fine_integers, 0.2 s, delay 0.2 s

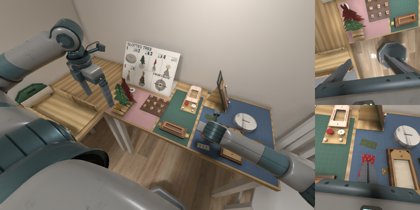R 582 -23 18, 57 0 -82, -1 -100 0, 3. L 325 461 263, 0 0 -100, 0 -100 0, 128. Base. Camera 120 42 669, 56 33 -76, 51 -86 0
58226,-2340,1766,29982,-110,9310,317,32453,46065,26251,31399,0,-25,12800,0,0,0

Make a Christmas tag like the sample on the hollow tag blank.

58205,-2421,2464,29983,-104,9285,0,32467,46081,26245,31409,2,-23,12800,-7,14,4
